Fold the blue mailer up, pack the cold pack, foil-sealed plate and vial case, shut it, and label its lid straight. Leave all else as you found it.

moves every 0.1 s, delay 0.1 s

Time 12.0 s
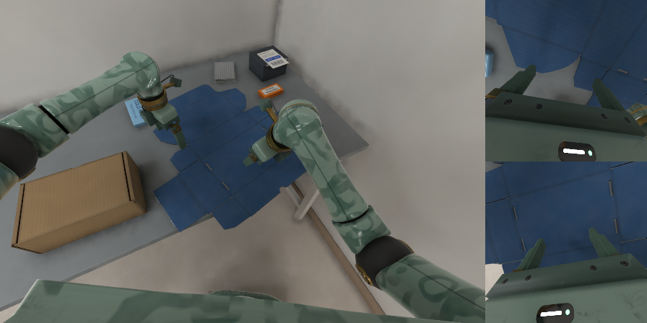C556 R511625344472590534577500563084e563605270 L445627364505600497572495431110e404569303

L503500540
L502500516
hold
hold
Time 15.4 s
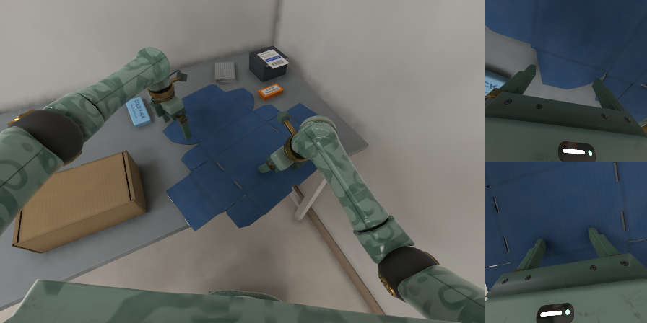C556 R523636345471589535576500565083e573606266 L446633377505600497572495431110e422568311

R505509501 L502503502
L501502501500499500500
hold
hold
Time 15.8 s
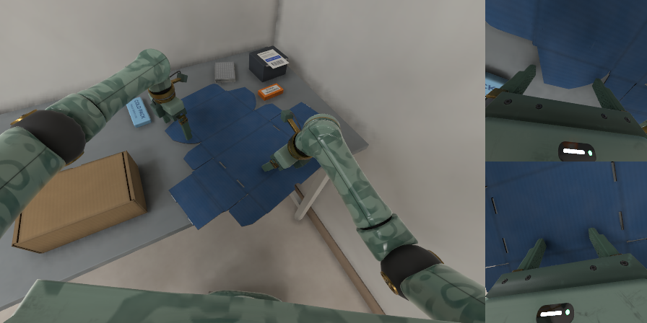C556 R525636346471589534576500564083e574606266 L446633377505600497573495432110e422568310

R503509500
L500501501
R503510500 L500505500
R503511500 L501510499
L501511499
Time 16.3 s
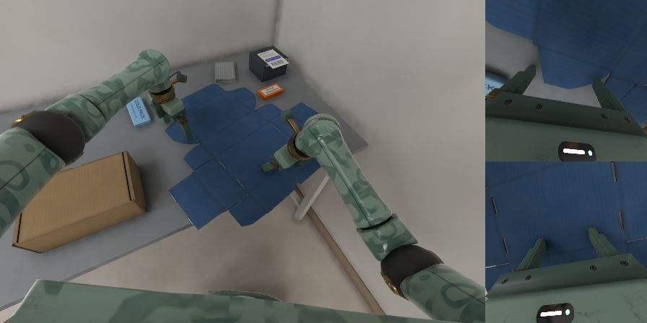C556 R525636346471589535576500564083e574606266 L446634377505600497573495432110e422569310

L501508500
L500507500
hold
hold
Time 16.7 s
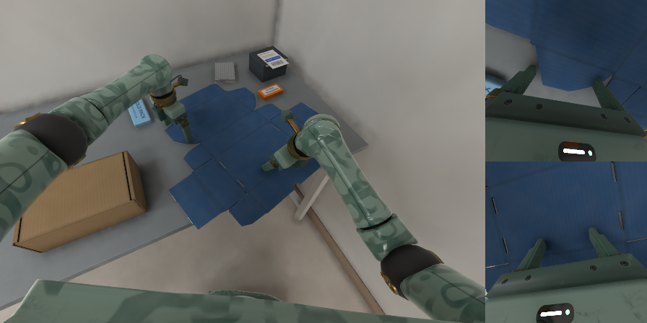C556 R525636347471589535576500564083e574606267 L446636377504600499573496432110e422570310

L503505499
L506503497
L509501495
L510500494499500497500
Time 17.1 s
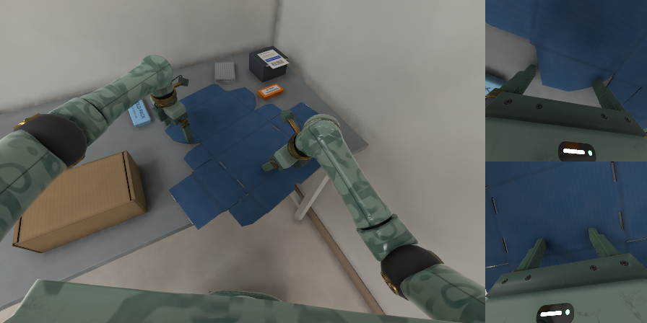C556 R525636346471589535576500564083e574606266 L447636377503600499574497432110e422570310

L508499497505500491500
L508498498511499483500
L506497498514499479500
L506497498516499478500
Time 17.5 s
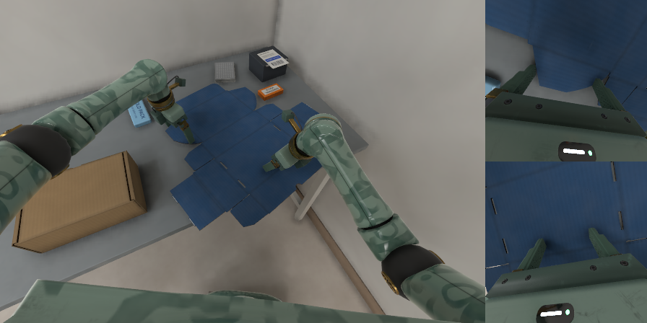C556 R526636346472590534577500564083e574606267 L448636375514599508574495433110e412573305

L506497499516498479500
L507497500514496481500
L510497505507484489500
L513497509500474496500
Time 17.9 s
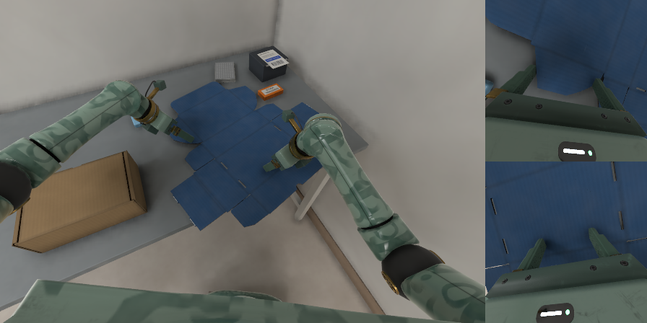C556 R526636346472590534577500564083e574606267 L449634376540586532574490434110e398580292

L510494505497482496500
L505489499497497493500
L503483494497505489500
L502478493496508487500
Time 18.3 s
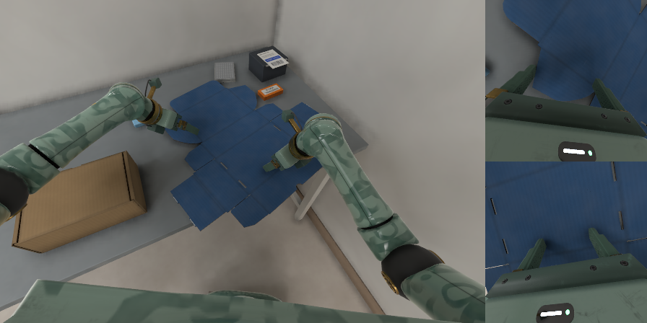C556 R526636346472590534576500564083e574606267 L451631378537584541587485453110e397580291

L504474492496509486500
L506473491496508485500
L508473488496509485500
L511475486496509485500
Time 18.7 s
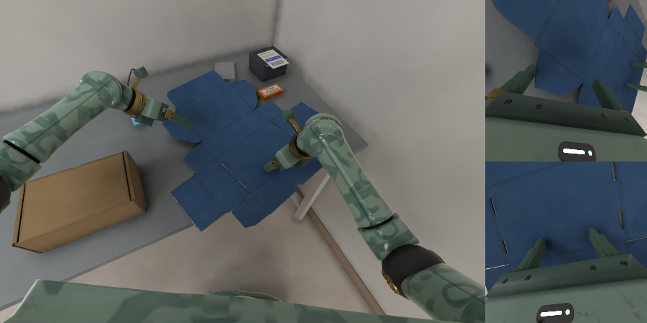C556 R526636346472590534576500565083e574606267 L450620375556576532577466445110e393577290

L514478486496509485500
L517483486496509486476
R498510501 L515490490497507489500
R497509501500500500500 L512498493498505493460
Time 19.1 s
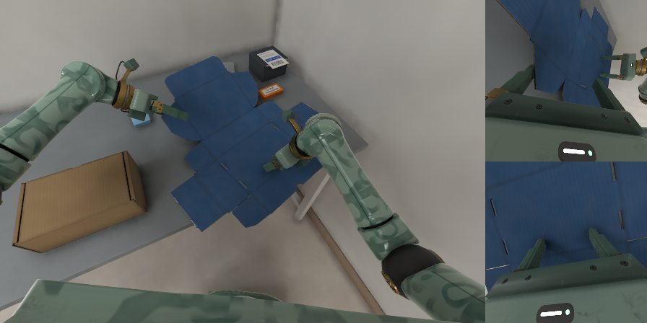C556 R526636346472590534576500564083e574606267 L454610369573564521561451438110e391577289

R497507501501500501500 L510506496501503497468
R496505501 L507512499503502501500
R496505501 L502518503503501502500
L497520506503500502469
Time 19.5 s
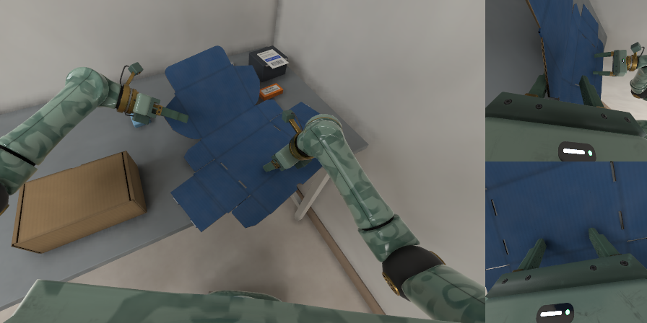C556 R526636346471589535576500565083e574606266 L458612367577561518556448435055e392579288

L497513505502500502500
hold
hold
L500500500500500500476
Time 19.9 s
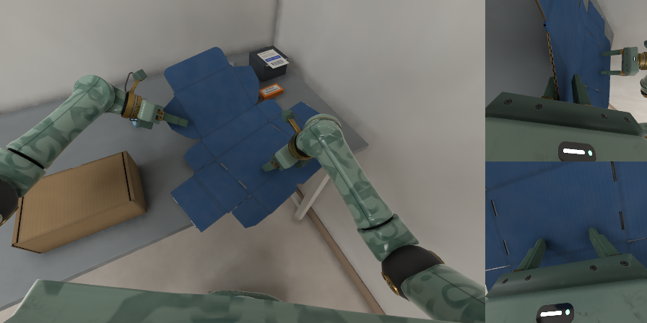C556 R525636346471589535576500565084e574606266 L457617368576562520557451434024e394581288

hold
R500505500500500500500
R500505499
L497500502
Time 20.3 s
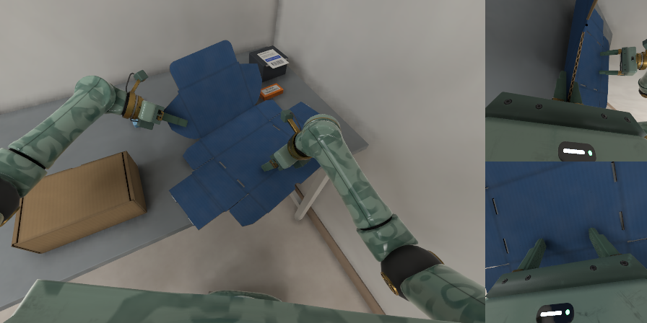C556 R525636346470589535576500565084e574606266 L458617368577561518556450434003e395581288

hold
hold
R500506500 L503487497499499500500
R499508501500500500500 L509474491497499498500
L514472485500499500500
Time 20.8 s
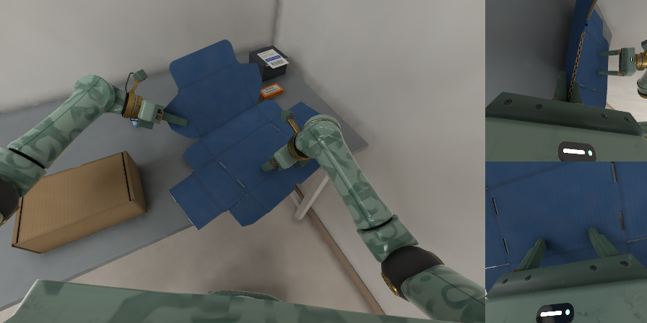C556 R525636346470589535576500565084e574606266 L458615367577561518556449435003e394580288

L518477482504500503500
L520481479506501504500
L522485477507502505500
L523489476508502506500
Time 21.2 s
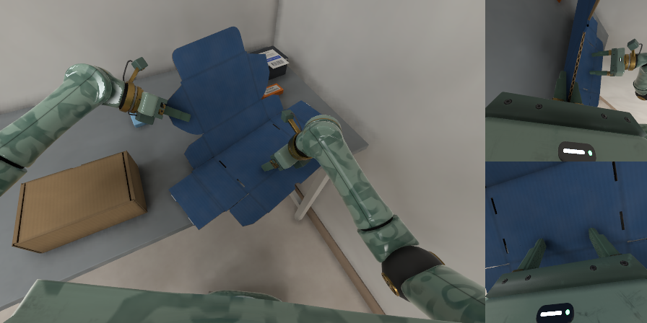C556 R525636346470588536576500565084e574606266 L464605360573564524560457433003e388577285

L524493475509502507500
L524498475510502508500
L525502474510502509500
L524505474509501509500
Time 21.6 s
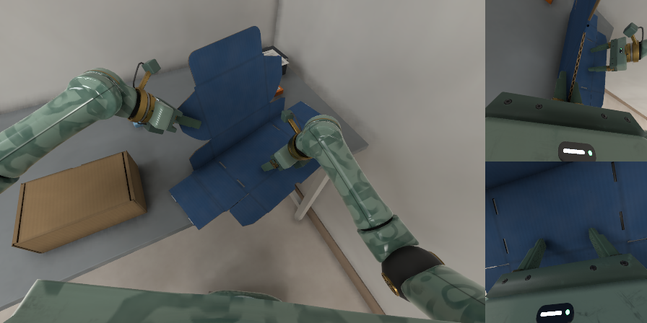C556 R525636346470588536576500565084e574606266 L473601350564569535564478427003e386576282

L524509475509501509500
L522514476508502508500
L521519477508502508500
L520523479508501509500
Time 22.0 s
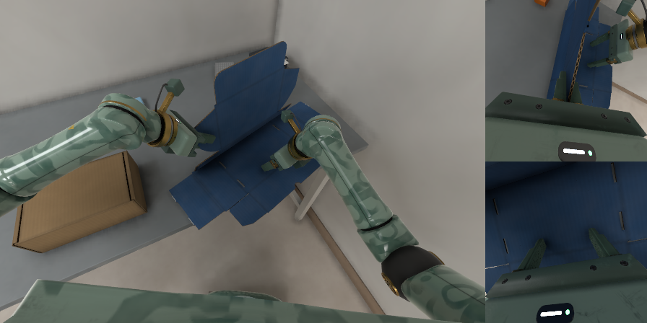C556 R525636347470588536576500565084e574606266 L482603340553570548566501425003e390581283

L516522483507501508500
L503507498500501502500
L491493511492502496500
L483487521488501492500
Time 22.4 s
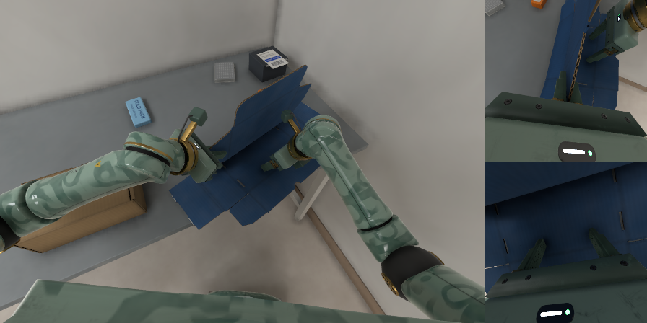C556 R524636347469588536576500565084e574606266 L487608334546569557565517426003e395588281

L480488525488500492500
L478491527489499492500
L478496528488499491500
L478501528486499489500
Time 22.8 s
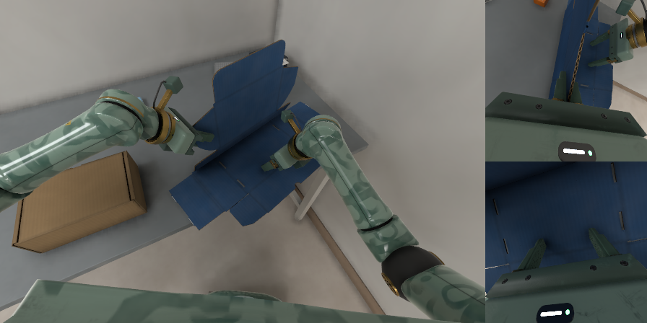C556 R524636347470588536576500565084e574606266 L479602343556571544565496424003e387578283

L478505528484499487500
L478509528483499486500
L480510526484499486500
L488508517490499491500
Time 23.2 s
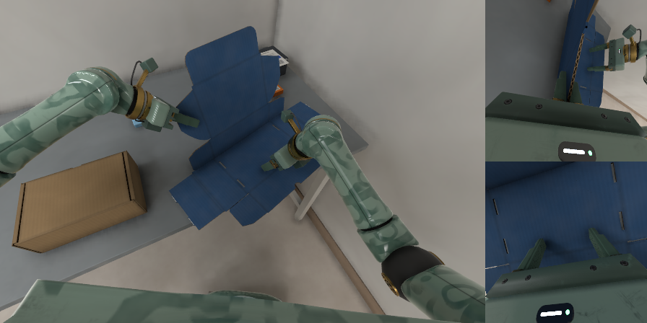C556 R525636347470588536576500565084e574606266 L469602354569567527561465429003e385574284

R500508500
hold
hold
R500509500 L498499501501499500540
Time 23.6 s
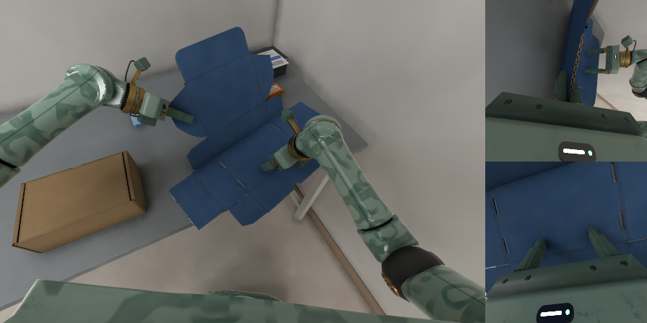C556 R525636347470588536576500565084e574606266 L466604358574563521558454433003e387575285

L494495500501499500540
R500510500 L483486496500500499536
R502511500 L473479493
R515511498499502499500 L470477492499498499500
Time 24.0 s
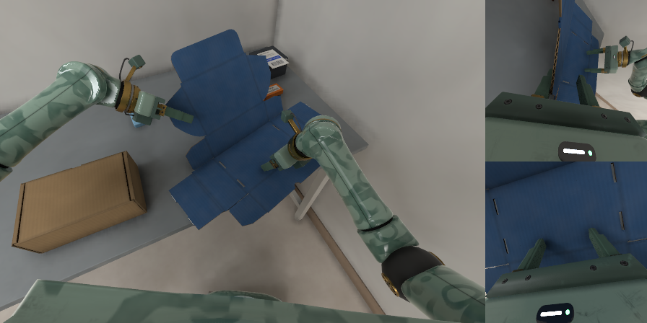C556 R524636347469588536576500565084e574606266 L462601357574563522558455433055e384573283

R529511496499503499500 L475482493497496499500
R539511495498504499500 L489497494493490496500
R538511495498504498500 L503512496489484494500
R524511497 L509522497487480492500
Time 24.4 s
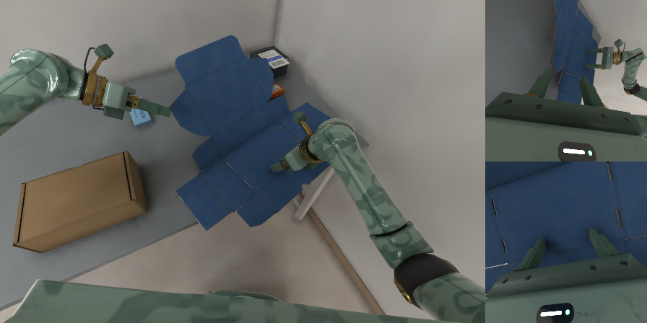C556 R533636345470587538578500563083e580606262 L452594354575562525562449440056e377567277

R509511499 L511525498487479492460
L512527498487479492460
L513526498487479492465
L513525497486479491500
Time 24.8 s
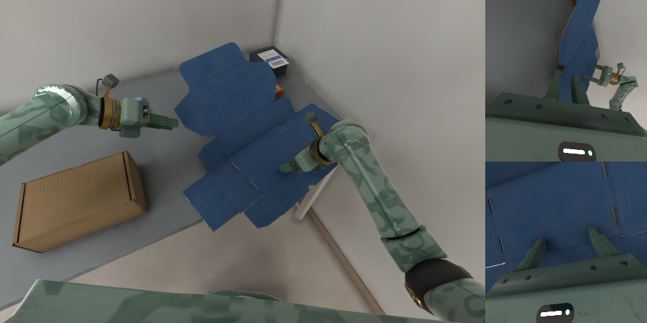C556 R538636345470588538579500561084e583606261 L457605352572559536568432473016e376570273

L512525497486479491500
L512526497486479492500
L512525498487479492500
L512525498487479492500
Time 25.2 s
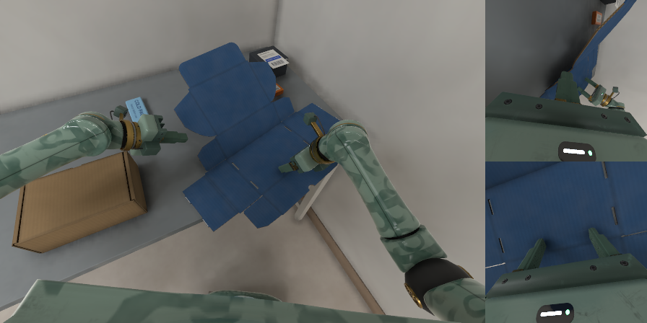C556 R538636345470588538579500561084e583606261 L462616351567558546562422509000e378575271

L511524498487480493500
L506515499492487496500
hold
hold
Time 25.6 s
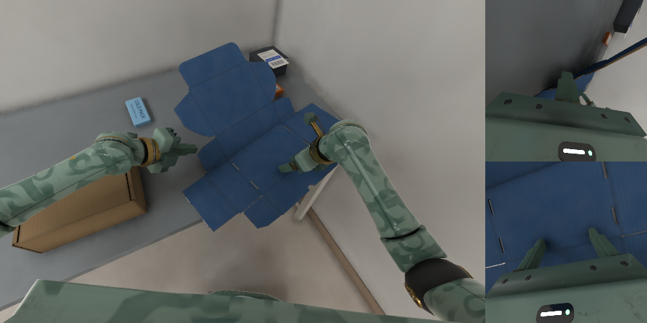C556 R538636345470588538579500561084e583606261 L466625350560560553547420537000e383584268

hold
L510509494500497502500
L520514486499494504500
L527505481499494505500
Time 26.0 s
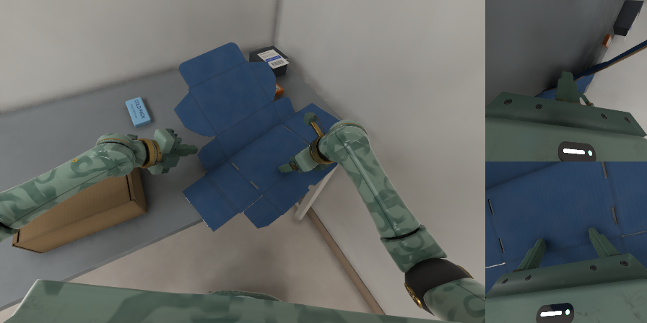C556 R538636345471588538579500561084e583606261 L467626349558560554547420538000e385586267

L532494480499495507500
L537491484499495508500
L539492492498495510500
L540495502498494513500
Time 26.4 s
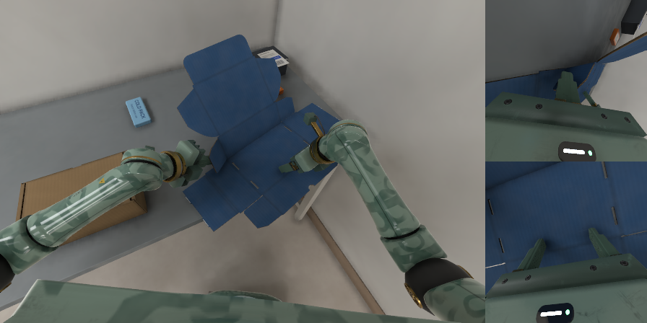C556 R538636345471588538579500561084e583606261 L480626341547566558551425543000e397598265

L539499511498493515500
L533504521498492517500
L526508530498493518500
L515514535499494517500e545492529
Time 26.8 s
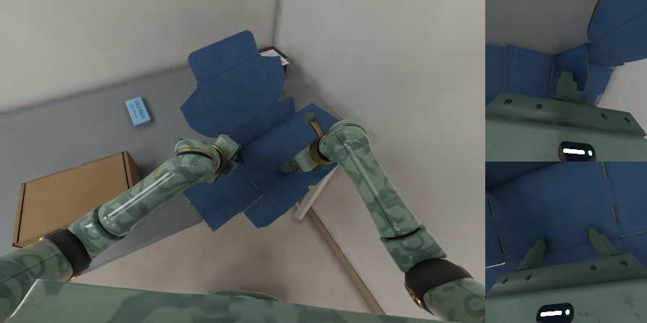C556 R538636345471588538579500561084e583606261 L495625345525576560560439552000e423606275

L506518535500495514500e530489525
L501513522500497508500e516492514
L501504508500499503500
hold
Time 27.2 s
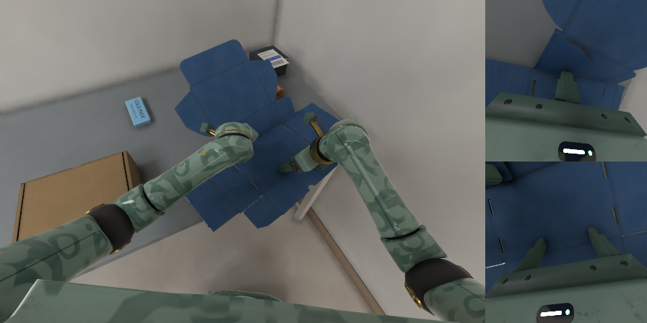C556 R538636345471588538579500561084e583606261 L499631357505579561567452557000e437602285

hold
L500501501
hold
L500502501
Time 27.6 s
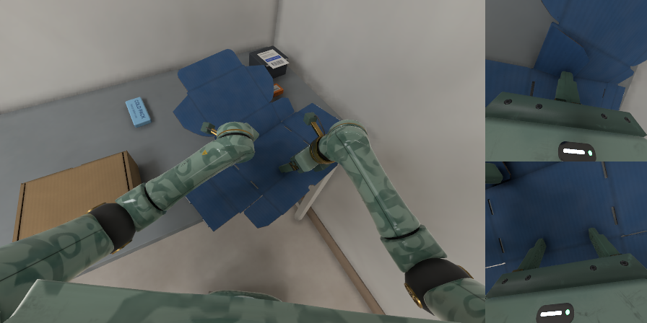C556 R538636345471588538579500561084e583606261 L499631358505579561567452557000e437602285

hold
hold
hold
Le495496507
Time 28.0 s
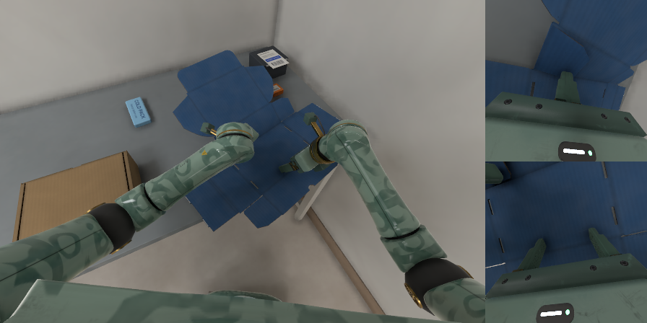C556 R538636345471588538579500561084e583606261 L499631358505579561567452557000e437602285

Le487487517
Le483480524
Le484476526
Le486473525
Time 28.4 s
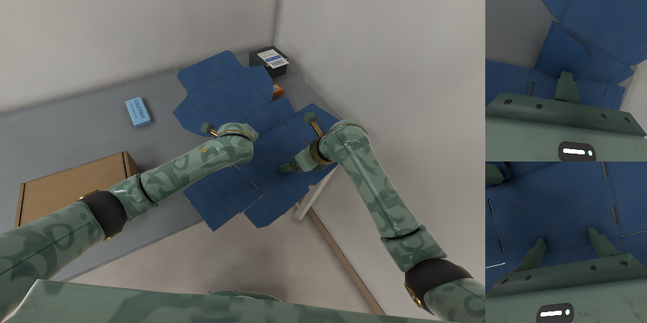C556 R538636345471588538579500561084e583606261 L499631358505579561567452557000e432597291

Le489471525
Le492470524
Le494469523
Le497473518
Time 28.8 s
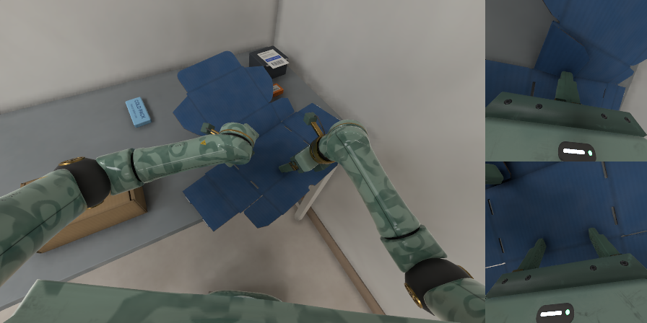C556 R538636345471588538579500561084e583606261 L499631358505579561567452557000e427585302

hold
hold
R504508499 L501499498499502501500
R507495496498500498500 L504492482498509505500e495505496
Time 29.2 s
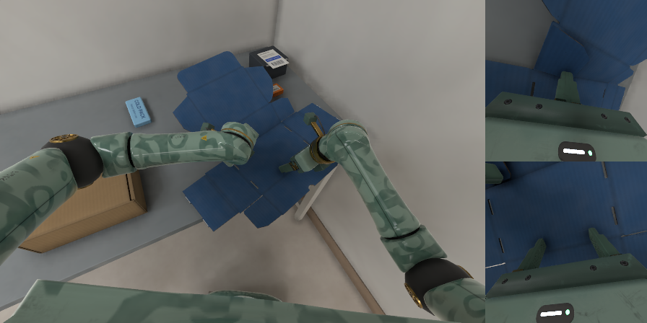C556 R538636345471588538579500561084e583606261 L499631358505579561567452557000e427578306

R510481493499498497500 L506484464497517508500e491504496
R509476493503491496500 L504476455493518507500
R509485495506485494500 L500473456489514506540
R510494498508480492500 L501475467485508504540
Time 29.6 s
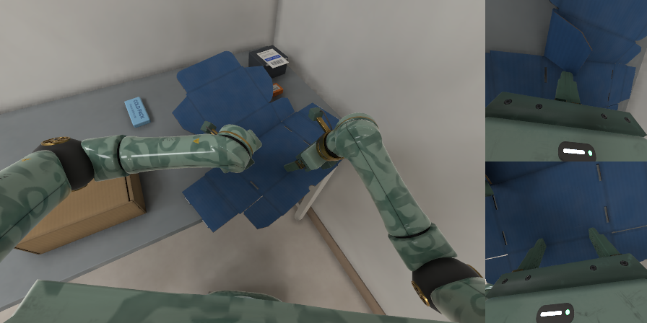C556 R541630342472588537575496566084e586604261 L500625344509583555581461545000e423578305

R512498498509478491496 L505479481480501503540
R512499498509477491500 L515486501477495503534
R512500498509477491500e514496493 L525493517475491504500
R512500498510477491500 L527499522476489504500
